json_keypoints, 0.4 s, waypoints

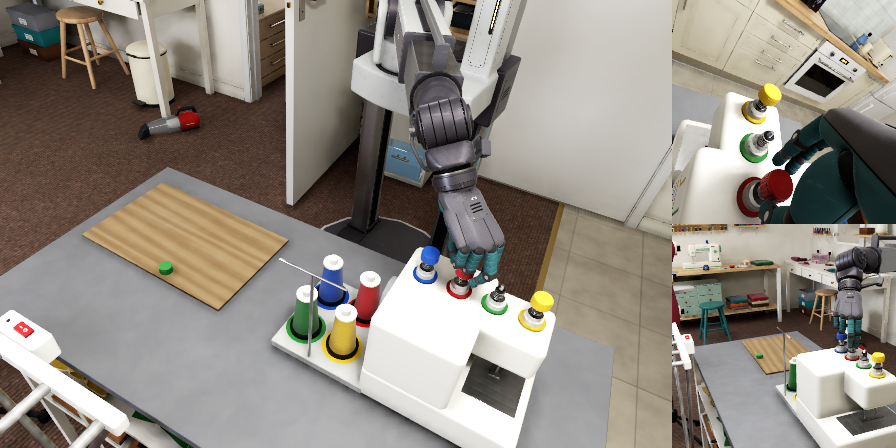R 636 429 274, 1 -1 -100, 43 90 0, 35, tips 15 23 122, 24 72 123, 7 73 123, -8 32 78, -18 32 70. Base. Camera 1201 523 798, -65 -39 -65, -56 82 6
{"arm": {"points": [634.5, 430.4, 394.1, 624.1, 404.6, 274.2, 647.6, 454.4, 274.1], "thumb": [14.8, 22.5, 122.2], "index": [23.9, 72.4, 123.4], "middle": [6.7, 72.8, 123.1], "ring": [-8.2, 31.6, 77.8], "little": [-18.0, 32.0, 69.9]}, "base": [0.0, 0.0, 0.000]}

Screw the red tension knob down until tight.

{"arm": {"points": [634.3, 429.2, 393.9, 642.3, 403.3, 273.9, 628.0, 456.2, 274.0], "thumb": [14.7, 22.7, 122.2], "index": [23.9, 72.7, 123.6], "ring": [-8.2, 31.5, 77.5], "little": [-18.0, 32.0, 70.7]}, "base": [0.0, -0.1, 0.000]}
